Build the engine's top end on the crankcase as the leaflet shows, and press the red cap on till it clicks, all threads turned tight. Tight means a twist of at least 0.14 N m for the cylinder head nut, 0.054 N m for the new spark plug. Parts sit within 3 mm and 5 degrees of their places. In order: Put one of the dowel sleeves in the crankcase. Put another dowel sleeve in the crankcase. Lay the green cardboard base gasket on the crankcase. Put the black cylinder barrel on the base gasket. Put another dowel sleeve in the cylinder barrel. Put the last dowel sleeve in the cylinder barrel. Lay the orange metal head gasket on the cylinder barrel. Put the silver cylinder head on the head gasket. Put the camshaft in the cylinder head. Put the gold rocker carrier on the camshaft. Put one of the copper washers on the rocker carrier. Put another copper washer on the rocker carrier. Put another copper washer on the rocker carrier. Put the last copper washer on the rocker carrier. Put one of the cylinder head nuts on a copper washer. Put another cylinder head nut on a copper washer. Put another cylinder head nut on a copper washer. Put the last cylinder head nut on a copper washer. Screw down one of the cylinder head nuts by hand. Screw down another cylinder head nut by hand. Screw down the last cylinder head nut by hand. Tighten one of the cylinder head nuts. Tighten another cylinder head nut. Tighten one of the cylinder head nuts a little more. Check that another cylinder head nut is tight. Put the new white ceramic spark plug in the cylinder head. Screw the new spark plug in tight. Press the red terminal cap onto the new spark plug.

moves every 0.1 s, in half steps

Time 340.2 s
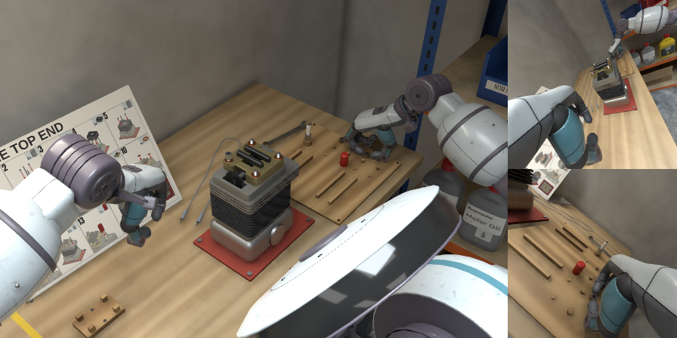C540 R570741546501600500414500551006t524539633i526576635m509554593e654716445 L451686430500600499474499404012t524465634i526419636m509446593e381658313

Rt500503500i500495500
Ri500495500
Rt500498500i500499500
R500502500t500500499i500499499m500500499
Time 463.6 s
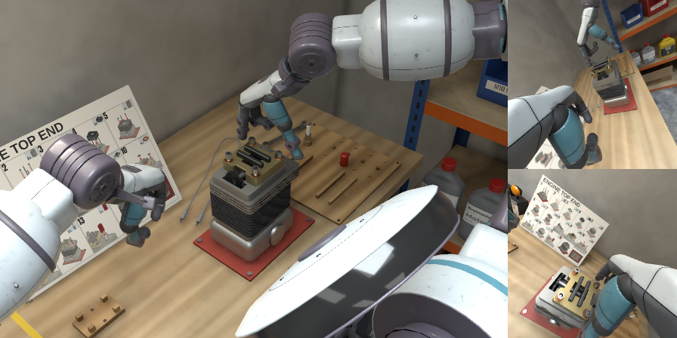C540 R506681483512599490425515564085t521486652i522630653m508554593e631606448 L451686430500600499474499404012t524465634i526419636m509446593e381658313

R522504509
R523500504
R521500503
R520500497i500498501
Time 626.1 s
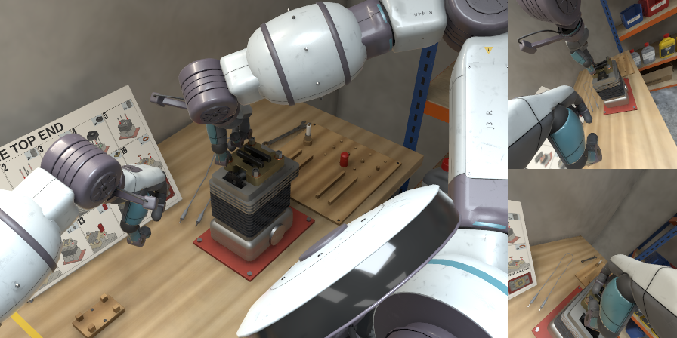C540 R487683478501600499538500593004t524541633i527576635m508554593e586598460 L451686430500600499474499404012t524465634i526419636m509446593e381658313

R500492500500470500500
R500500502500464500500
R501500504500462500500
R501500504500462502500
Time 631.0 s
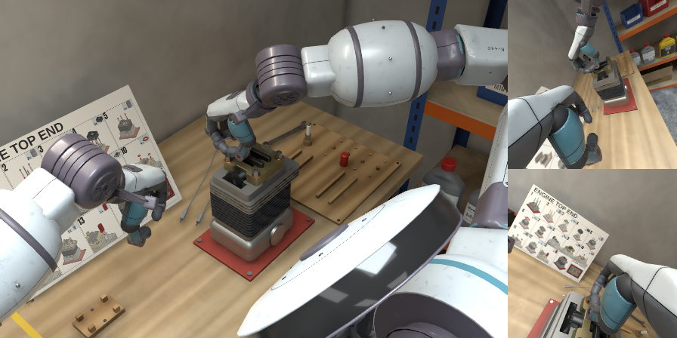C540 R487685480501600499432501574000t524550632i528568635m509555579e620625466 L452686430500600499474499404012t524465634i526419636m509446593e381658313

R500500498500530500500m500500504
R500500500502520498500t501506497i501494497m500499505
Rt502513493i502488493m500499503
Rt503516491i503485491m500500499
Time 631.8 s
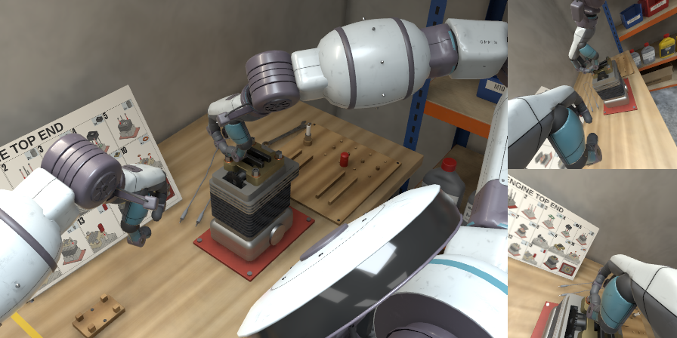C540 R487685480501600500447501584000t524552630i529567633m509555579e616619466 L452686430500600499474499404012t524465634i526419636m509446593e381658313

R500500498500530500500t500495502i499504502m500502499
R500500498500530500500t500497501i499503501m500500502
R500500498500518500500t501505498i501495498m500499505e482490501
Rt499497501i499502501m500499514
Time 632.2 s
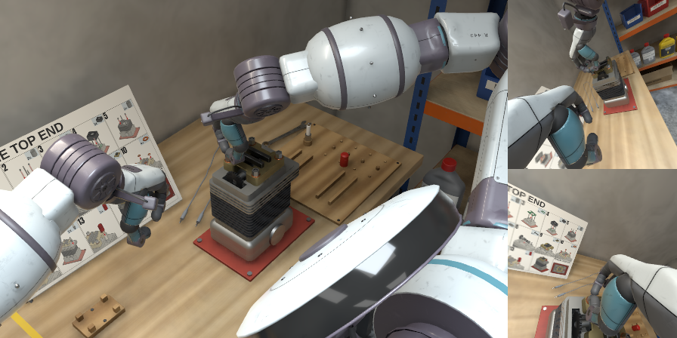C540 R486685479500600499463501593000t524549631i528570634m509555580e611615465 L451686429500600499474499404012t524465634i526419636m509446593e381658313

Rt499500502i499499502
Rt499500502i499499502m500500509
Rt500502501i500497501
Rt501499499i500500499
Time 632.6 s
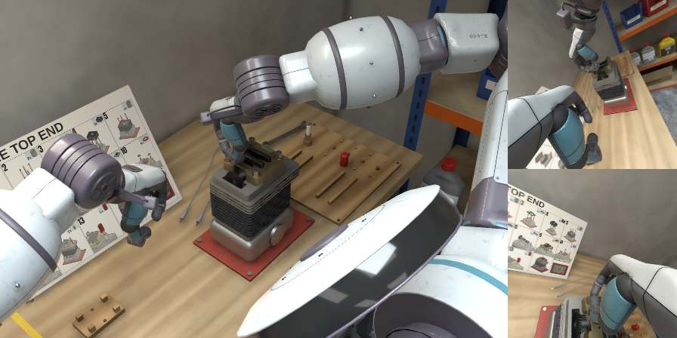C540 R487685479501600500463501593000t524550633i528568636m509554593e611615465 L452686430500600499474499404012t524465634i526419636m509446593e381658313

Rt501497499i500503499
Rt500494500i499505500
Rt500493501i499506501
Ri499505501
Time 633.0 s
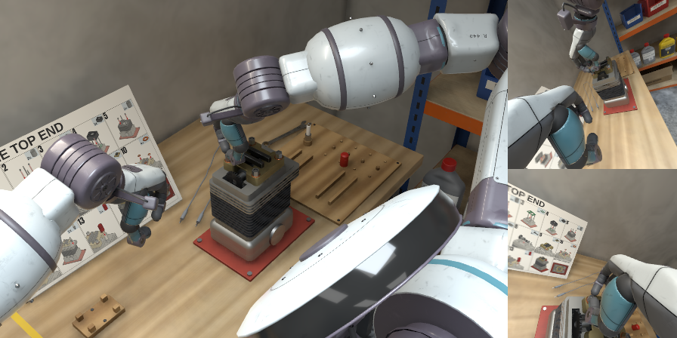C540 R487685479501600499463501593000t524544633i527572635m509554593e611615465 L451686430500600499474499404012t524465634i526419636m509446593e381658313

Ri499504500
hold
Ri500500499
R500500500500502500500i500499500
hold
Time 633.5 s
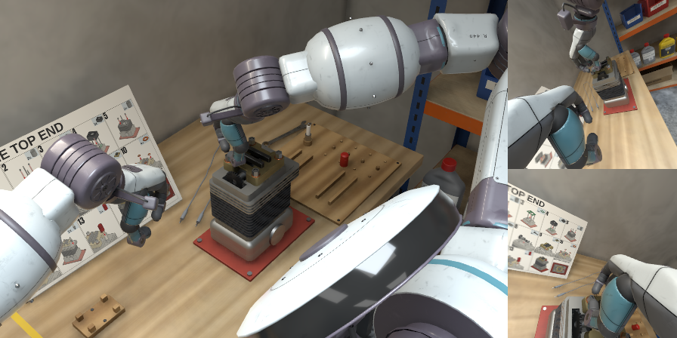C540 R487685479501600499464501593003t524541633i527576635m509554593e611615465 L452686430500600499474499404012t524465634i526419636m509446593e381658313

hold
R500488500
R500478500500496500500
R500482500500484500500
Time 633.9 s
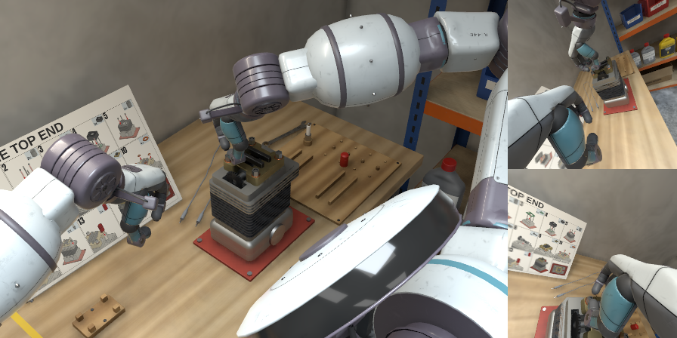C540 R487683479501600499463501593003t524541633i527575635m509554593e611615465 L451686430500600499474499404012t524465634i526419636m509446593e381658313

R500494502500472500500
R501500504500466500500
R501500504500464500500
R500500502500462500500
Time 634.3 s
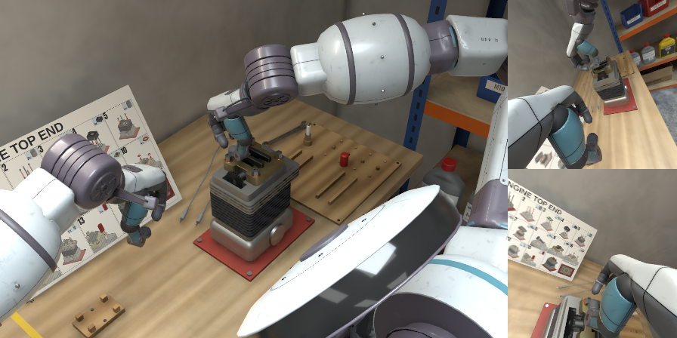C540 R487682480501600500443501582003t524541633i527575635m509554593e616620465 L452686430500600499474499404012t524465634i526419636m509446593e381658313

R500502500498462502500
R498502500498464502500
R498502502500464502500
R498500502500464500500
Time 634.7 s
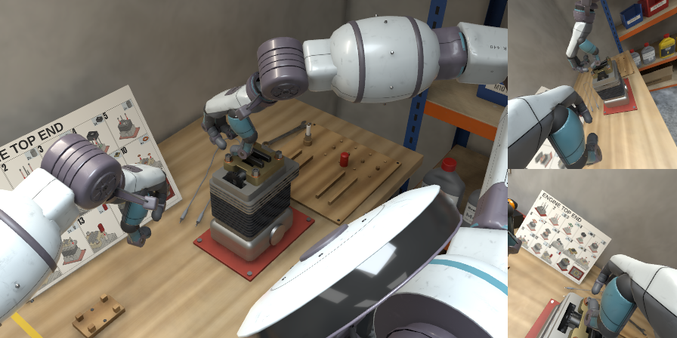C540 R486683480501600500424501564003t524541633i527575635m509554593e622626466 L452686430500600499474499404012t524465634i526419636m509446593e381658313

R500500502498464500500
R500500500498464500500
R500502502500464502500
R498502502500462502500
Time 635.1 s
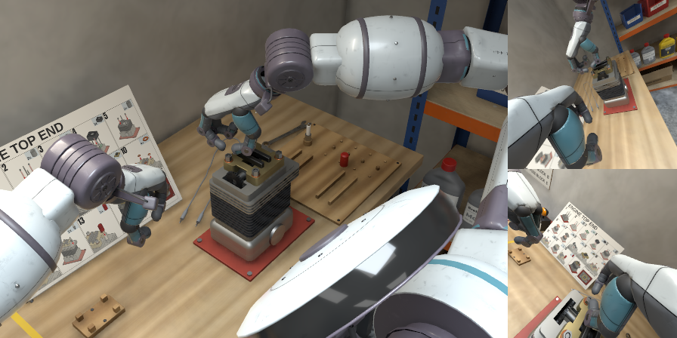C540 R486683480501600500409501542003t524541633i527575635m509554593e624631467 L451686430500600499474499404012t524465634i526419636m509446593e381658313

R498502500500462500500
R498502502498466500500
R498502500498470500500e497518509
R500512502500480500500
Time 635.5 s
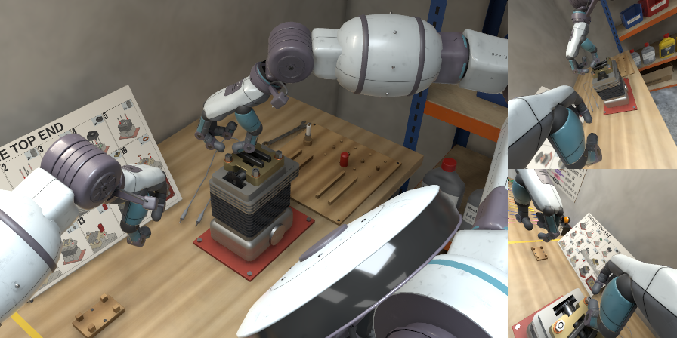C540 R486683480501600500402501519003t524541633i527575635m509554593e624634469 L451686430500600499474499404012t524465634i526419636m509446593e381658313

R500516500
R500514500
hold
hold
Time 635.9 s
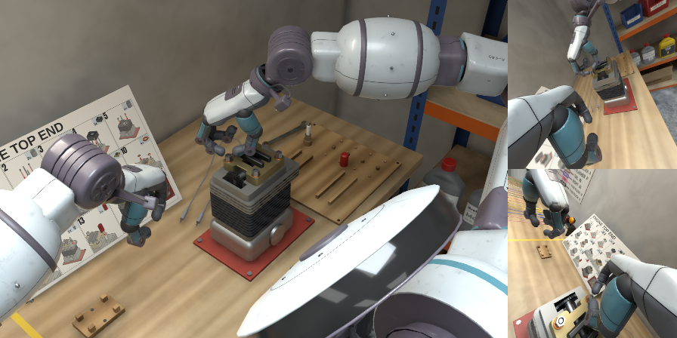C540 R486686480501600500401501515003t524541633i527575635m509554593e624636469 L451686430500600499474499404012t524465634i526419636m509446593e381658313

hold
Rt500504500i501496500
Rt500505500i501495500
Ri501495500
Rt500504500i500500499
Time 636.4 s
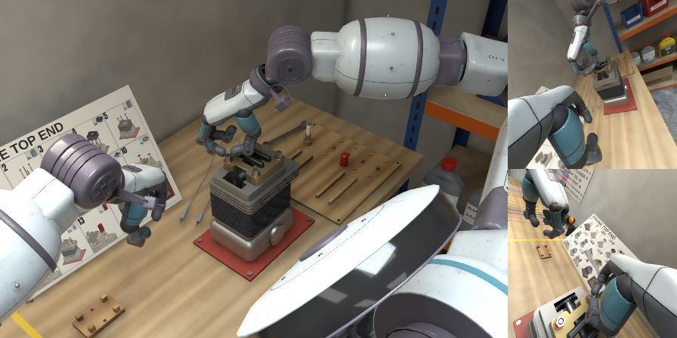C540 R486686480501600500401501515000t524545634i527572636m509554593e624636469 L451686430500600499474499404012t524465634i526419636m509446593e381658313

Rt500502498i500496498m500500499
Rt501509495i502489494m500500497
Rt502515491i503483490m500499496
Rt502514492i504482489m500500496
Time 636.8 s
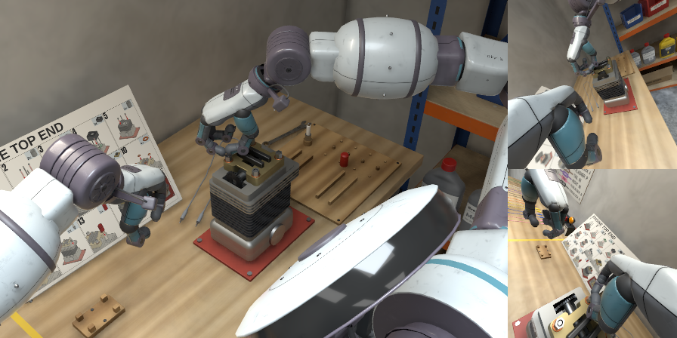C540 R485686480501600500401501515000t525554629i527570635m509554590e624636469 L451686430500600499474499404012t524465634i526419636m509446593e381658313

Rt502510495i504482490m500500496
Rm500500496
Rm500500496
Rt502510495i504482490m500500496
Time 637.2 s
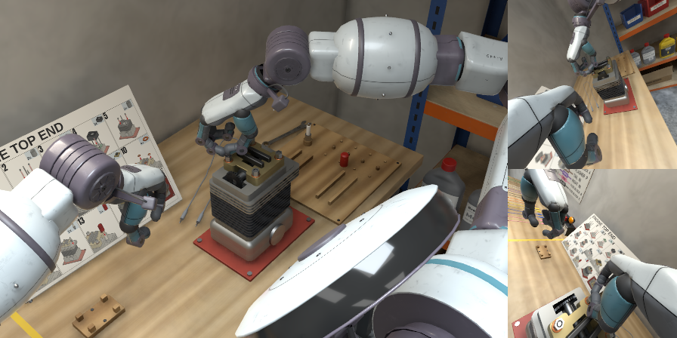C540 R485686480501600500401501515000t525554629i527569635m509554585e624635469 L451686430500600499474499404012t524465634i526419636m509446593e381658313

R502500500m500500496
Ri504481489m500500496
Ri504482489m500500497
Rm500501497
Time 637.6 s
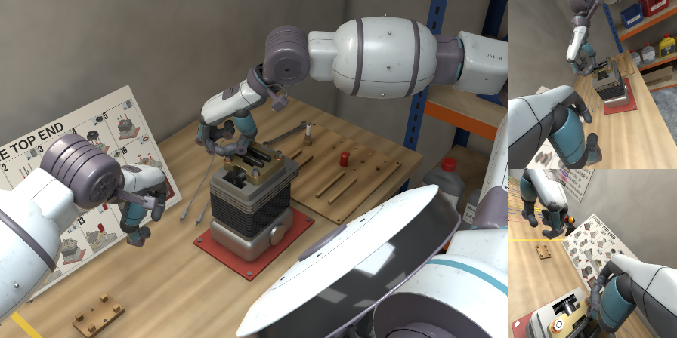C540 R485686480501600500401501515000t525554630i527568635m509554580e623635469 L451686430500600499474499404012t524465634i526419636m509446593e381658313

Rt502510493i504483489
R502500500t501507495i503486491m500501497
Rt501503497i503490494m500501497
Rt500499500i502494497m500501497
Rt499495502i500498499m500501497
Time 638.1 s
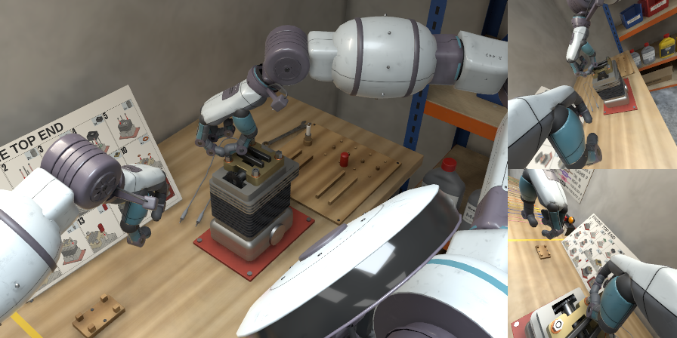C540 R484686481501600500401501515000t526553630i530568635m509556576e623635469 L451686430500600499474499404012t524465634i526419636m509446593e381658313

Rt498494502i498500499m500500501
R500500500m500499505
Rt500498501i500499499m500499507
Rt500500501i500498500m500499506
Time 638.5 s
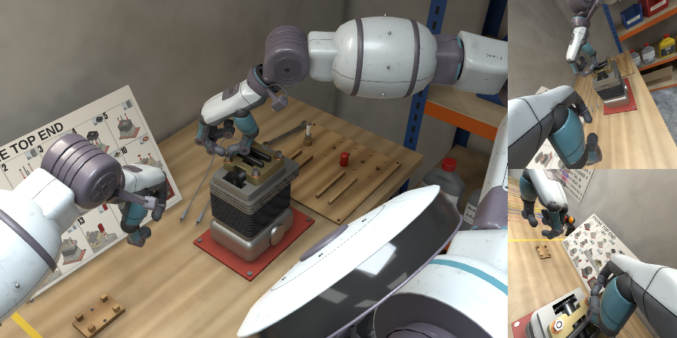C540 R484686480501600500401501515000t524547632i528569635m509555580e623635469 L452686430500600499474499404012t524465634i526419636m509446593e381658313

Rt500501500m500499504
R502498500t500501500m500500503
R504498499t500499501i500502500m500500504
R504498499t500495501i499506500m500500507
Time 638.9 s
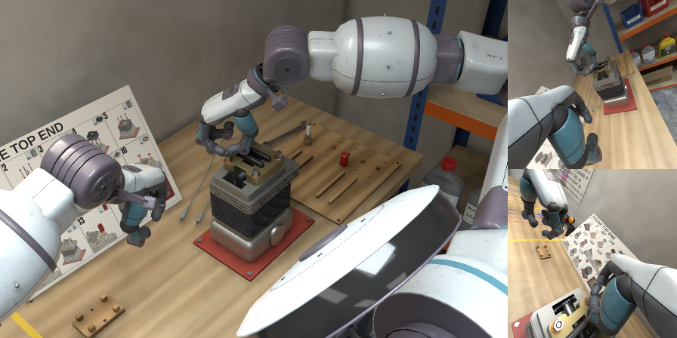C540 R484686480501600500401501515000t524548632i527568636m509555584e623635469 L451686430500600499474499404012t524465634i526419636m509446593e381658313

Rt500493501i499507500m500500507
Ri499505500m500500506
R500500498
hold
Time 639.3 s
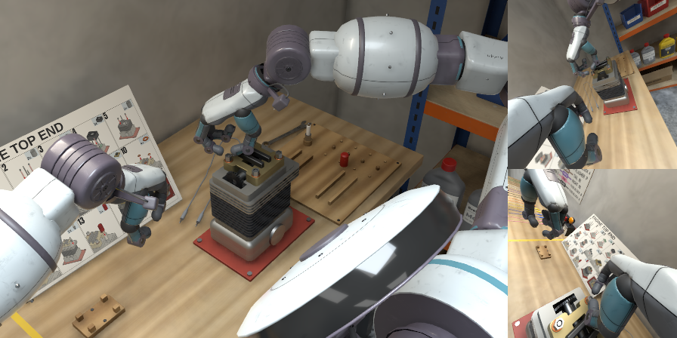C540 R485685480501600500401501515003t524541633i527575636m509554593e623635469 L452686430500600499474499404012t524465634i526419636m509446593e381658313

hold
R500498500
R500496500
R500492500
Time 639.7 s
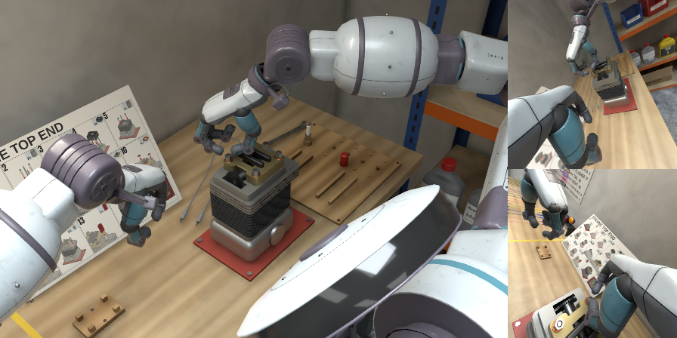C540 R485685480501600500401501515003t524541633i526575635m509554593e623635469 L451686430500600499474499404012t524465634i526419636m509446593e381658313

R500488500
R500488500
R500490500
R500494500
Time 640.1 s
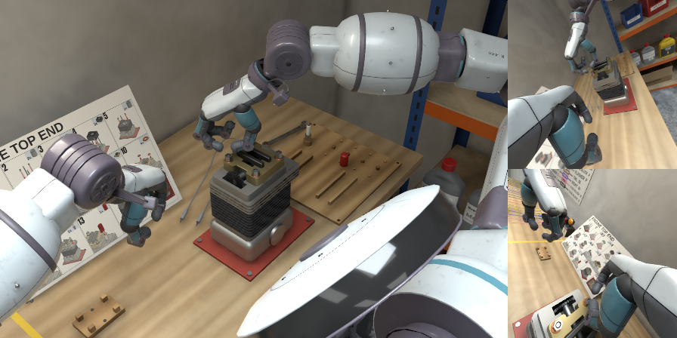C540 R485683480501600500401501515003t524541633i526575635m509554593e623634469 L451686430500600499474499404012t524465634i526419636m509446593e381658313

hold
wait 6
R500500500500502500500
R502500500500508500500
R502500500500518500500
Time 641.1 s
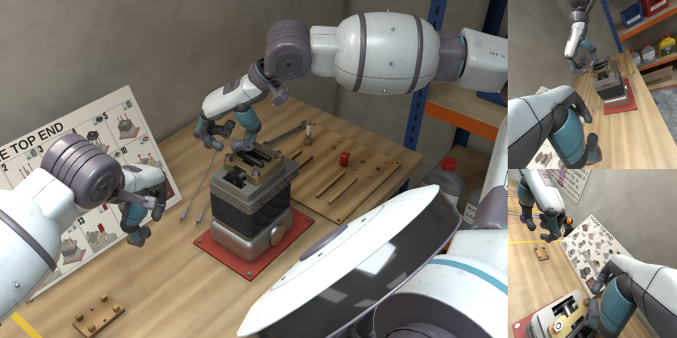C540 R485683480501600500402501519003t524541633i526575635m509554593e623634469 L451686430500600499474499404012t524465634i526419636m509446593e381658313

R504500499500526500500
R504498499500532500500
R504500499500534500500
R502500500500536500500
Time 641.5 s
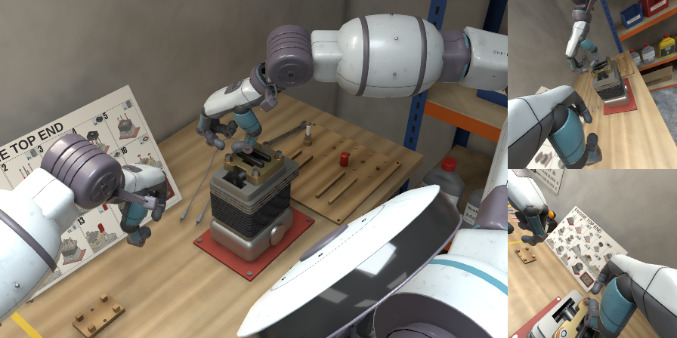C540 R486682480501600499409501541003t524541633i526575635m509554593e624631467 L452686430500600499474499404012t524465634i526419636m509446593e381658313

R502500498500536500500
R502500498502534500500
R504500497502528500500
R502500500500520500500e494494501
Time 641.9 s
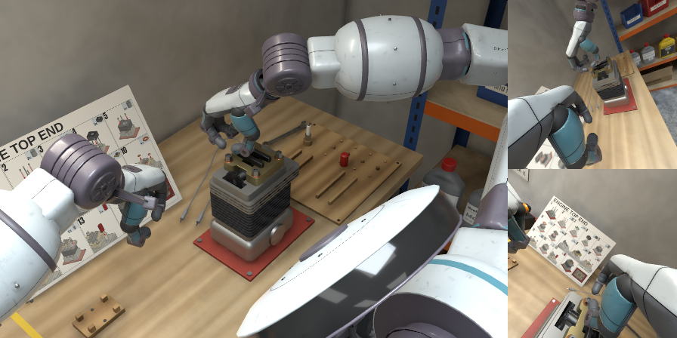C540 R486682480500600500420501560003t524541633i526575635m509554593e623627466 L451686429500600499474499404012t524465634i526419636m509446593e381658313

R502502500500512500500
R500502502
hold
hold
hold
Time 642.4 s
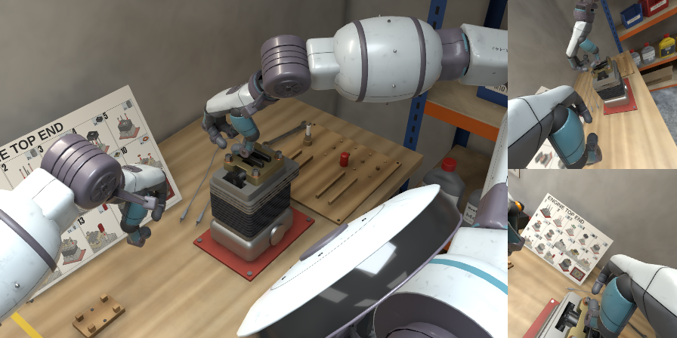C540 R486683480500600500422501563003t524541633i526575635m509554593e623627466 L451686430500600499474499404012t524465634i526419636m509446593e381658313

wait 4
R498508498
R497516496500498500500
R498520498
R500516500
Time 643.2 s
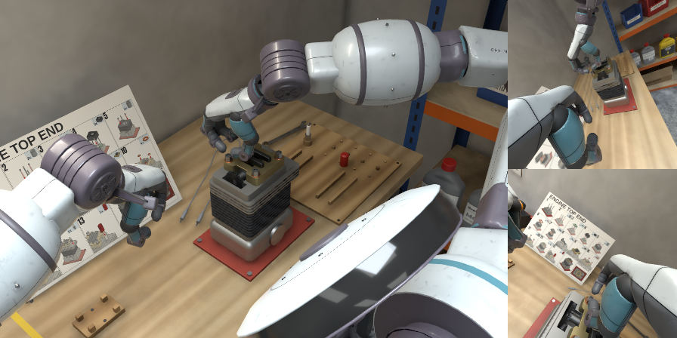C540 R486685480501600500422501562003t524541633i526575635m509554593e622627467 L451686430500600499474499404012t524465634i526419636m509446593e381658313

hold
hold
R500500500
hold
Rt500503500i500498500
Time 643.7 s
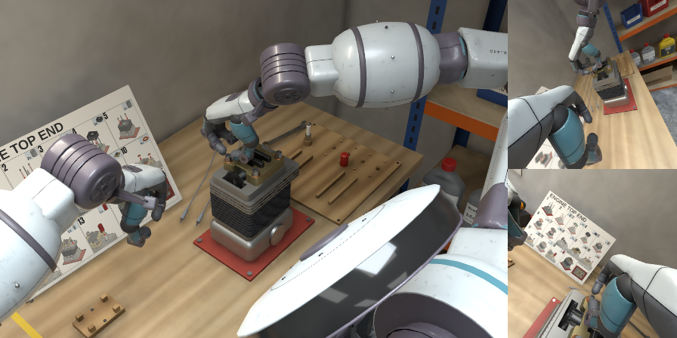C540 R486686480500600500422501562003t524541633i526575635m509554593e622628467 L451686430500600499474499404012t524465634i526419636m509446593e381658313

Rt500506500i501495500
hold
Rt500504500i501495500
Rt500502498i500497498
Rt501504497i501495497m500500497
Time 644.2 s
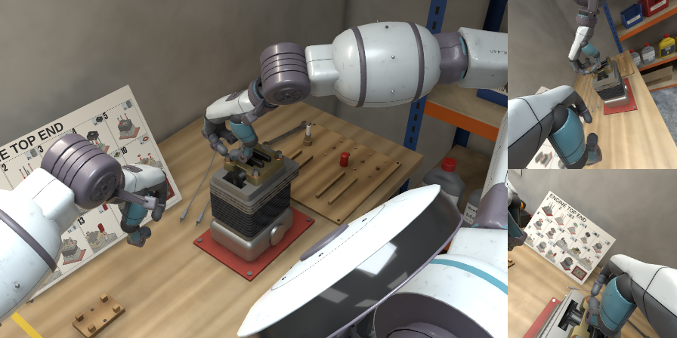C540 R486686480500600500422500562000t524544634i527571636m509554593e622628467 L451686429500600499474499404012t524465634i526419636m509446593e381658313

Rt500503498i500497498m500500496
Rt501504498
Ri501496498m500500497
Rt501506498i501495498
hold
Rt501507497i501494497m500500499
hold
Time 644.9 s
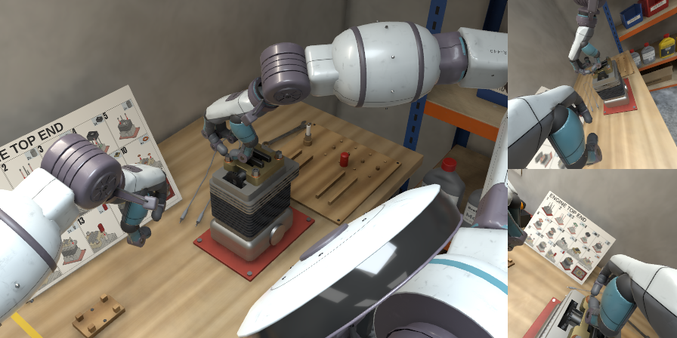C540 R486686480500600500422501562000t524544634i527571636m509555587e622628467 L451686430500600499474499404012t524465634i526419636m509446593e381658313

Rt501508496i501492496m500500498
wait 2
Rt501510495i502491495m500500499
hold
R500500500500502500500t501511495i502490495m500500499
R500500500500516500500
R500500498500532498500t502512494i502489494m500500498
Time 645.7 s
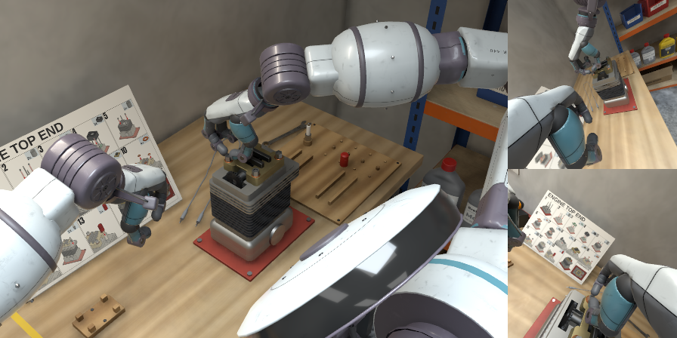C540 R486686480500600499424501565000t524545634i527571636m509555585e622627467 L452686430500600499474499404012t524465634i526419636m509446593e381658313

R500502498500540498500
R500502498500540500500t502513493i502487493
R502502498500540500500
R502502498500538500500t504514493m500500499
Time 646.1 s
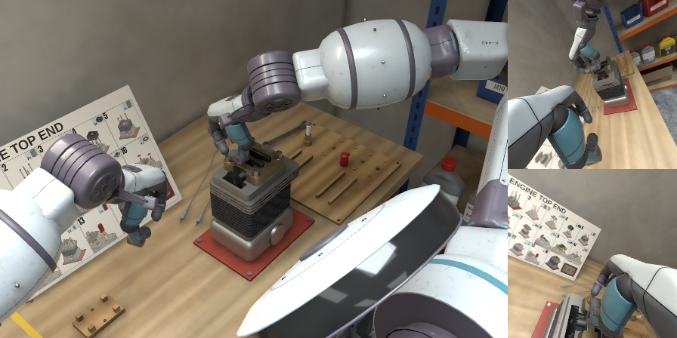C540 R486686480500600499446501584000t522545634i527572636m509555583e616619466 L452686430500600499474499404012t524465634i526419636m509446593e381658313

R500502498502526498500
R500502498t505515492i503485492m500501498
hold
Rt505516491i503484491
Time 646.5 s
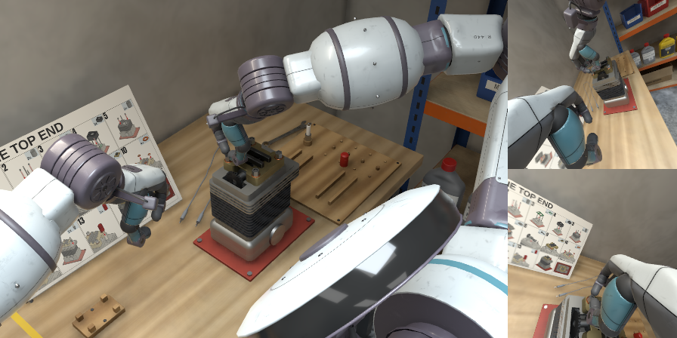C540 R487686480501600500456501590000t522545634i527572636m509555581e613616465 L452686430500600499474499404012t524465634i526419636m509446593e381658313

R500502498500502500500
R500502498500516500500t505517490m500500499
R500502498500528500500t506518490i504483490e473480498
R500502498500522500500
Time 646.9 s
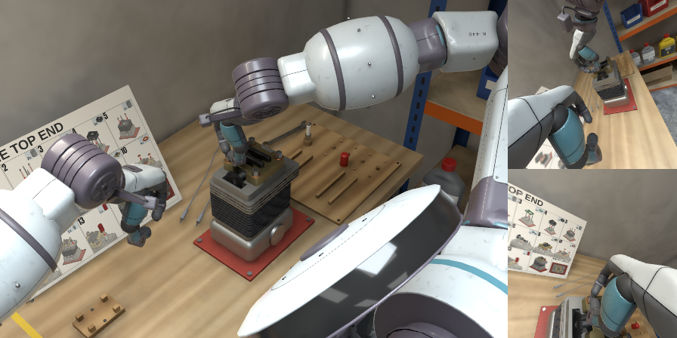C540 R487686479501600500467500594000t522545634i527572636m509556580e610614465 L452686429500600499474499404012t524465634i526419636m509446593e381658313

hold
Rt506519489i504482489m500500499
hold
R500502498500504500500
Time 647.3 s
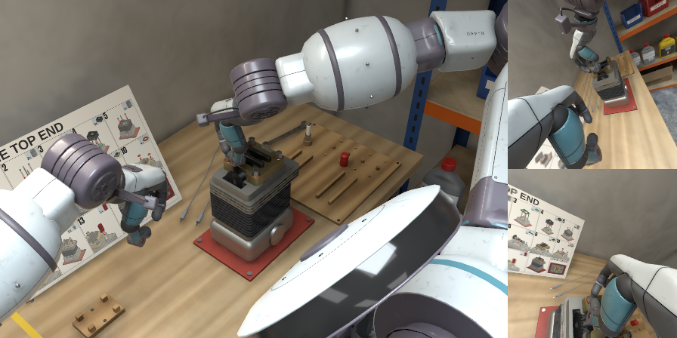C540 R487686479501600500468500595000t522545634i527572636m509556579e609613465 L452686430500600499474499404012t524465634i526419636m509446593e381658313

R500502498500516500500
R499502496500528498500
R497502496500522498500
R498502498500510500500
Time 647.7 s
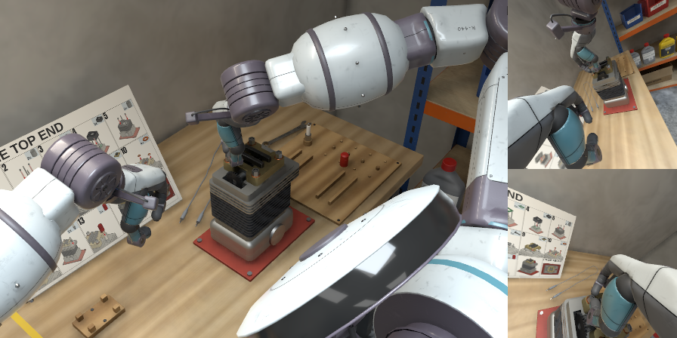C540 R487686479501600500481500598000t521545634i527572636m509555579e605609464 L451686430500600499474499404012t524465634i526419636m509446593e381658313

hold
hold
Rt506515492i503486493m500500499
Rt502505498i501495498m500500499
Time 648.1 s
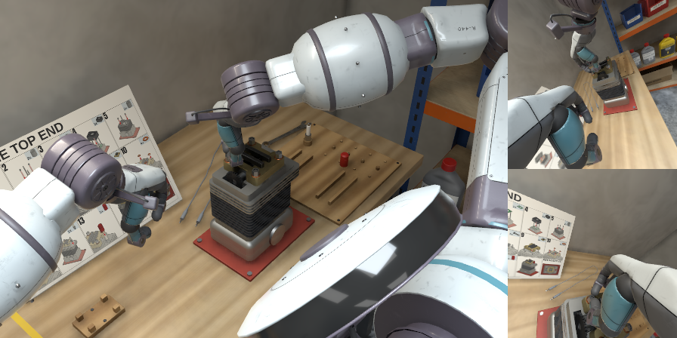C540 R487686479500600500482500598000t522545634i527572636m509556579e605609464 L452686430500600499474499404012t524465634i526419636m509446593e381658313

Rt500499500i499500500m500500501
Ri499501500m500500501
Rt500498500
R500502498i500502500
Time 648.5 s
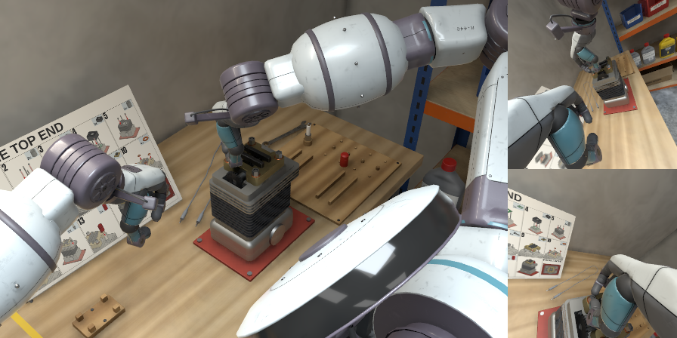C540 R486686479501600500482500598000t521543634i527573636m509555580e605609464 L451686429500600499474499404012t524465634i526419636m509446593e381658313

Rt500496500i500504500
hold
hold
Rt501500500m500499506
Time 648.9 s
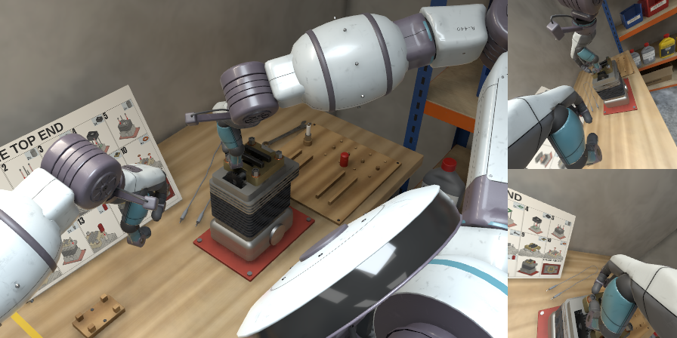C540 R487686479501600500482500598006t521540634i527576636m509555580e605609464 L451686430500600499474499404012t524465634i526419636m509446593e381658313

Rt502501499i500499499m500500507
Rm500500507
Rt502501500m499500507
Rm499499506
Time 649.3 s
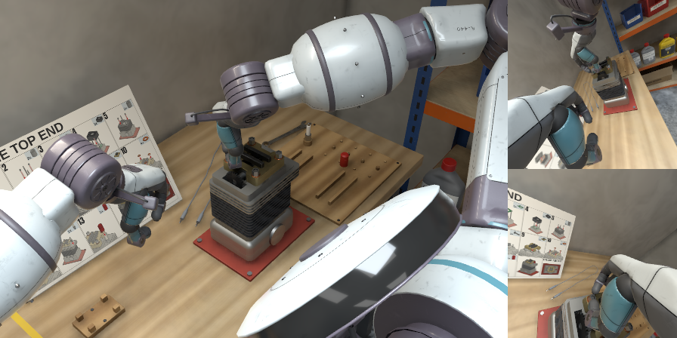C540 R487686479501600500482500598004t523541633i527576635m509555590e605609464 L451686430500600499474499404012t524465634i526419636m509446593e381658313

Rt501500500
Rm500500502
R500494500
R500486500
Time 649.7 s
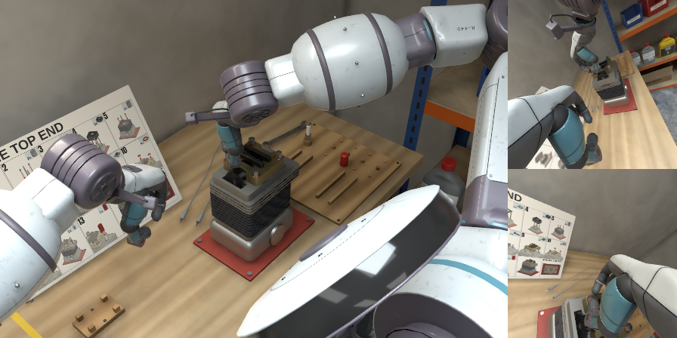C540 R487685479500600500482500598004t524541633i527576635m508554592e605609464 L451686430500600499474499404012t524465634i526419636m509446593e381658313

R503484495500490500500
R509486492500480500500
R516492489500472500500
R520496487500466500500
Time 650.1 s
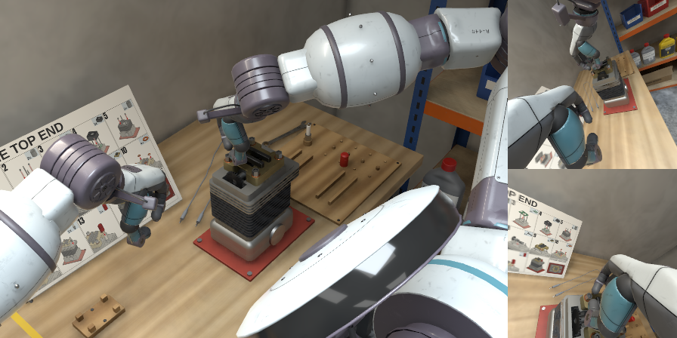C540 R489683477501600500467500594004t524541633i527576635m508554592e610612463 L451686429500600499474499404012t524465634i526419636m509446593e381658313

R520500487500464500500
R518500487500464500500
R516500487498464500500e549550504
R516500485498464500500e549552504
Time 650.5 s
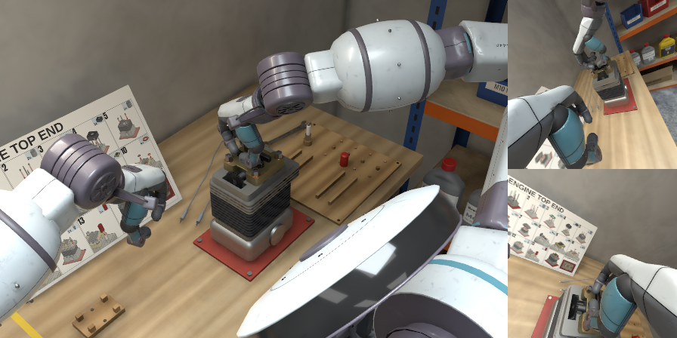C540 R492683474501600500444501583004t524541633i527576635m508554592e621620464 L451686429500600499474499404012t524465634i526419636m509446593e381658313

R518500487498464500500e547552502
R520498487500464500500
R518498487500464502500
R518498485500464500500
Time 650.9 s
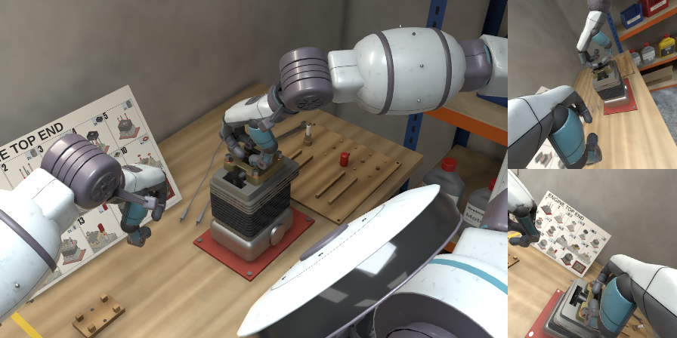C540 R496683471501600500424500565004t524541633i527576635m508554592e630631464 L452686430500600499474499404012t524465634i526419636m509446593e381658313

R518500485498464500500
R516500485498464500500
R514500489498470500500
R511500492498480500500
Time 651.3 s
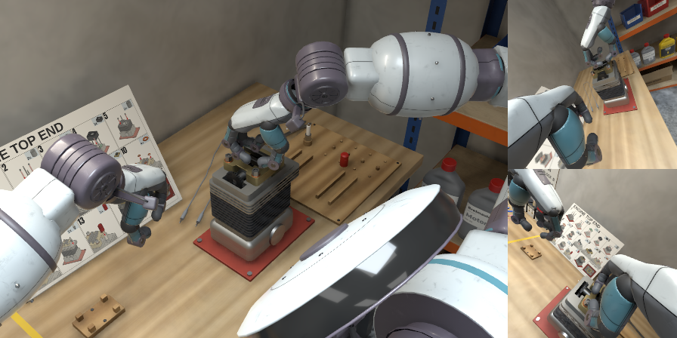C540 R499683469501600500411501546004t524541633i527576635m508554592e636639463 L452686430500600499474499404012t524465634i526419636m509446593e381658313

R505500495500490500500
R502500500500496500500
hold
R500500500
